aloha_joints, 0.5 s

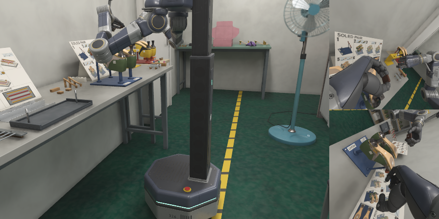R joints 68 66 -41 96 97 -101 -77, 460 -314 1124, 50 0 -86, 0 100 0, 23, tips 16 21 106, 17 73 108, 6 44 74, -10 40 66, -21 39 60. L joints 36 68 -57 109 90 -59 67, 415 -58 1208, -38 -84 -39, -92 38 7, 18, tips 15 -30 124, 24 -63 125, 6 -63 125, -10 -42 56, -22 -42 51. Torso joints 600. Base. Camera -371 1422 1203, 31 -89 -32, -95 -32 -3
[0.623, 1.185, -0.986, 1.900, 1.570, -1.027, 1.170, 0.19, 0.015, -0.030, 0.124, 0.024, -0.063, 0.125, 0.006, -0.063, 0.125, -0.010, -0.042, 0.056, -0.022, -0.042, 0.051, 1.182, 1.157, -0.722, 1.683, 1.690, -1.757, -1.341, 0.24, 0.016, 0.021, 0.106, 0.017, 0.073, 0.108, 0.006, 0.044, 0.074, -0.010, 0.040, 0.066, -0.021, 0.039, 0.060, 0.600, 0.000, 0.000, 0.000]

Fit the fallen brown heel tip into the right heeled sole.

[0.511, 1.478, -1.056, 1.966, 1.357, -1.201, 1.484, 0.04, 0.016, -0.045, 0.119, 0.023, -0.054, 0.123, 0.006, -0.057, 0.123, -0.011, -0.042, 0.057, -0.022, -0.042, 0.050, 1.182, 1.157, -0.722, 1.682, 1.691, -1.757, -1.341, 0.24, 0.016, 0.021, 0.106, 0.017, 0.073, 0.108, 0.006, 0.043, 0.073, -0.010, 0.040, 0.066, -0.021, 0.039, 0.060, 0.600, 0.000, 0.000, 0.000]
